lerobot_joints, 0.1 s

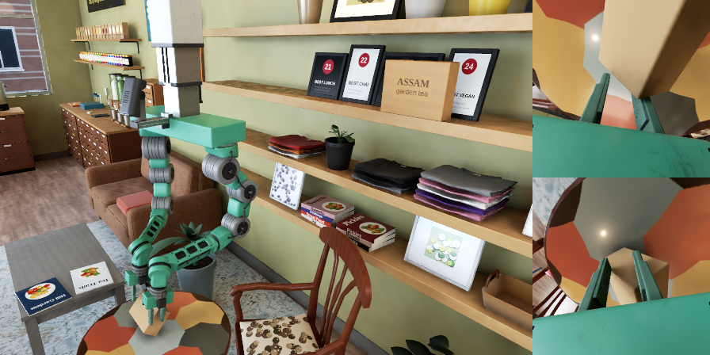R joints -42 -18 20 89 142 102 110, 310 10 778, 15 -1 -99, -98 15 -15, 36. L joints -5 -42 43 86 29 -92 -67, 341 198 782, 16 -4 -99, -97 15 -16, 36. Torso joints 382. Base. Camera 947 1346 1845, -70 -63 -34, -67 74 0
{"right_j1.pos": -42.3, "right_j2.pos": -18.2, "right_j3.pos": 20.0, "right_j4.pos": 88.9, "right_j5.pos": 142.1, "right_j6.pos": 101.9, "right_j7.pos": 109.6, "right_grip.pos": 35, "left_j1.pos": -5.4, "left_j2.pos": -41.9, "left_j3.pos": 42.7, "left_j4.pos": 85.5, "left_j5.pos": 28.6, "left_j6.pos": -91.9, "left_j7.pos": -66.5, "left_grip.pos": 35, "t1.pos": 382.1, "forward.pos": 0.0, "left.pos": 0.0, "turn_left.pos": 0.0}

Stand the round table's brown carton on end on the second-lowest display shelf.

{"right_j1.pos": -37.5, "right_j2.pos": -13.0, "right_j3.pos": 21.4, "right_j4.pos": 83.5, "right_j5.pos": 145.5, "right_j6.pos": 111.3, "right_j7.pos": 100.7, "right_grip.pos": 34, "left_j1.pos": -6.0, "left_j2.pos": -34.7, "left_j3.pos": 46.3, "left_j4.pos": 76.1, "left_j5.pos": 35.7, "left_j6.pos": -107.6, "left_j7.pos": -58.7, "left_grip.pos": 34, "t1.pos": 382.3, "forward.pos": -0.1, "left.pos": -0.2, "turn_left.pos": 0.0}
